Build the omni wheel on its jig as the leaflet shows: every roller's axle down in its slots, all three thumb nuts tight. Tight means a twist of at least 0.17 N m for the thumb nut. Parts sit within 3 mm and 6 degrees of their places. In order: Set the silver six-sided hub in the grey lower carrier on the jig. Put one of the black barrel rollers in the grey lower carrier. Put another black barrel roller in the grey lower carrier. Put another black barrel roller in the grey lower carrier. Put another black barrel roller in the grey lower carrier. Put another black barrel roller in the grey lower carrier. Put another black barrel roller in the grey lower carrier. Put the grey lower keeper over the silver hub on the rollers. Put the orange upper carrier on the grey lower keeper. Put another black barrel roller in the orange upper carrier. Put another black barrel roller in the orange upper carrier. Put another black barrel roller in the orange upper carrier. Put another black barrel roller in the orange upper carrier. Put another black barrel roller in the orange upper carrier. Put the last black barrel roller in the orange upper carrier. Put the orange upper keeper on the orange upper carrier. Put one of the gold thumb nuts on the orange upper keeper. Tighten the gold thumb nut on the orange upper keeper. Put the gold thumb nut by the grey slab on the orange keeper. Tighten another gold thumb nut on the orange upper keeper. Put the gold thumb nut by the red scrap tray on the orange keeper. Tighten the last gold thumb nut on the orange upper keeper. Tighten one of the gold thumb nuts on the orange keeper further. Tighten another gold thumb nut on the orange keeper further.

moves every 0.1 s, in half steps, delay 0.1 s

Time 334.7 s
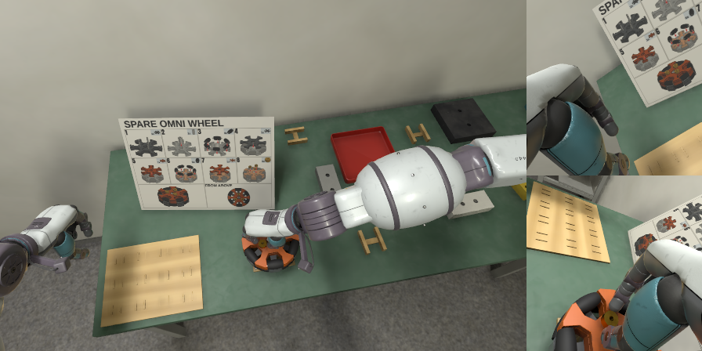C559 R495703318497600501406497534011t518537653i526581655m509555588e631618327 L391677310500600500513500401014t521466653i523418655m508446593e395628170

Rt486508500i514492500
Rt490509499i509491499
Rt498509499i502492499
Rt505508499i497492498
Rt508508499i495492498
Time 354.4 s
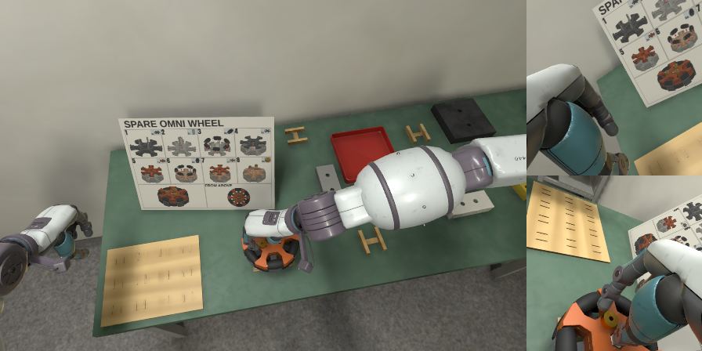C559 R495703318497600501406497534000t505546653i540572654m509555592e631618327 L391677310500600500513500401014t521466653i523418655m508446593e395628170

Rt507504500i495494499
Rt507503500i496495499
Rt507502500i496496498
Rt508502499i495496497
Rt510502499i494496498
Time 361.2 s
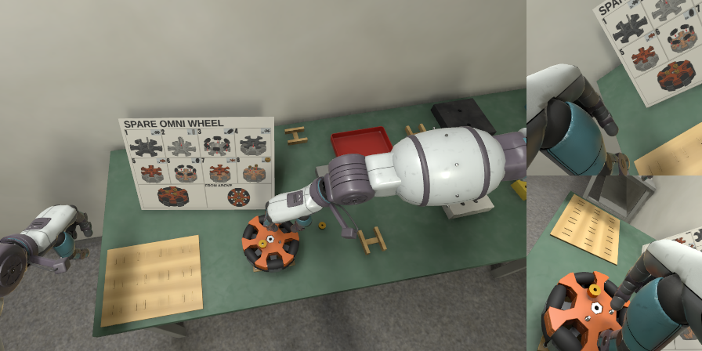C559 R510695325497600501400497501017t521532653i523584655m508555593e648617323 L391677310500600500513500401014t521466653i523418655m508446593e395628170

R593502548499450497500e564598488
R597518548498446499500e552572485
R595536547498446499500e536556487
R577562538499454497500e519552493
R549582528499468497500e503544499
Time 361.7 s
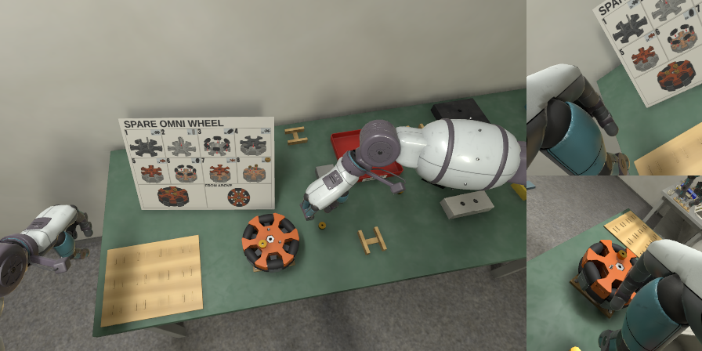C559 R534699337497600500410497456017t521532653i523584655m508555593e664639320 L391677310500600500513500401014t521466653i523418655m508446593e395628170

R524580515498482496500e493534503
R511562505499492497500e493524503
R504534500501496498500
R503514499
hold
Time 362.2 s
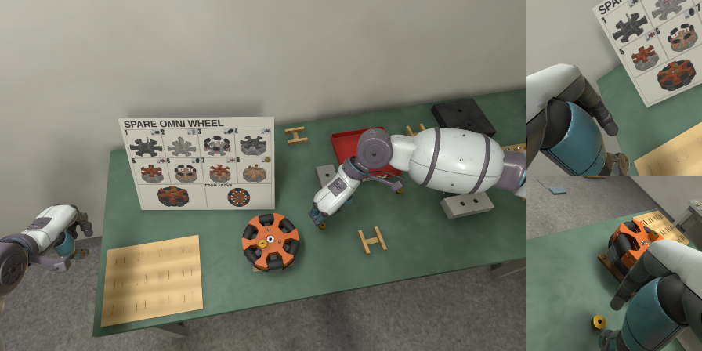C559 R539715340498600499417497445017t521532653i523584655m508555593e664647320 L391677310500600500513500401014t521466653i523418655m508446593e395628170

hold
R498504499
R493522493
R489540488498500499500t500502500
R492546490t500505500i500496500
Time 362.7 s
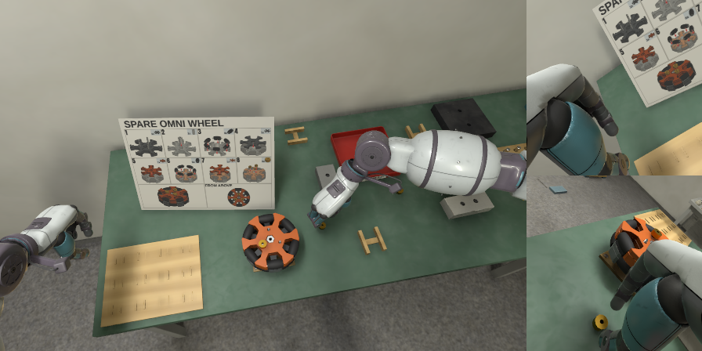C559 R538717339498600499416498445017t521532653i523584655m508555593e664648320 L391677310500600500513500401014t521466653i523418655m508446593e395628170

R495540497
R498524499t500504500i500496500
Rt500503500i500496500
Rt499503500i500496500
Rt500503500i501496500
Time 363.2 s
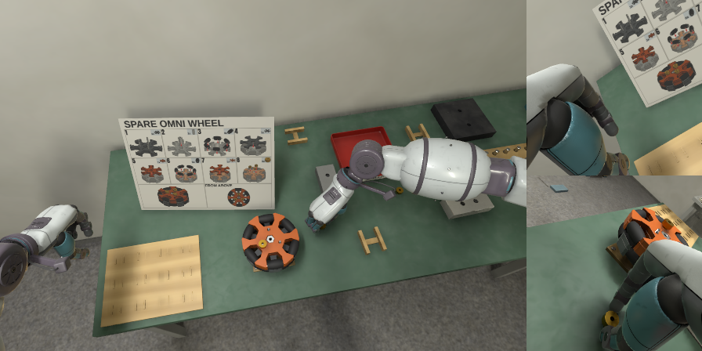C559 R537724338498600498416498445008t522538653i523578655m508554592e662652320 L391677310500600500513500401014t521466653i523418655m508446593e395628170

Rt500499500i500501500
Rt500503499i500497499
Rt501506498i501494498m500500496
Rt501509498i501491498
Rm500500496
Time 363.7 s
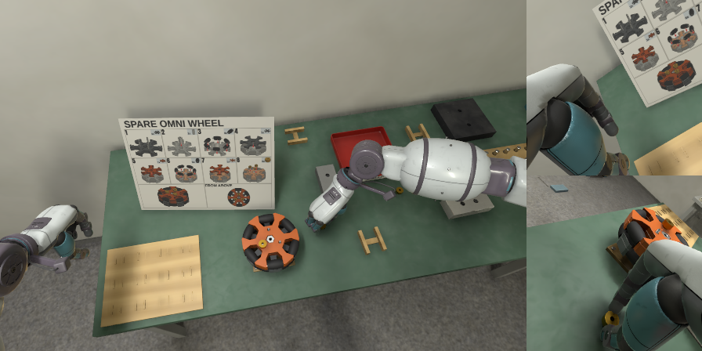C559 R537724338498600498416498445006t521539653i524576654m508555590e662652320 L391677310500600500513500401014t521466653i523418655m508446593e395628170

Rm500500496
R500496500t501508498m501500496
R498478499m501500496e499482502
R497452498500498500500m500500496
R493420496
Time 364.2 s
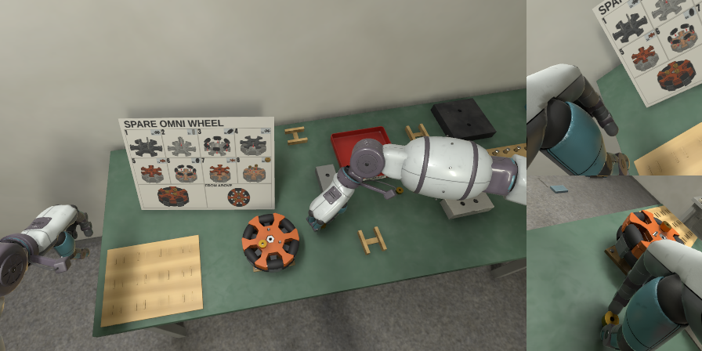C559 R537719338498600498417498445005t521540653i524576655m509555583e662649321 L391677310500600500513500401014t521466653i523418655m508446593e395628170

R489402491m500500496e499460502
R471394482500498500500e483452508
R446404469500494500500e462456516
R420438455500490500500e435470525
R402472446500490500500e418482529
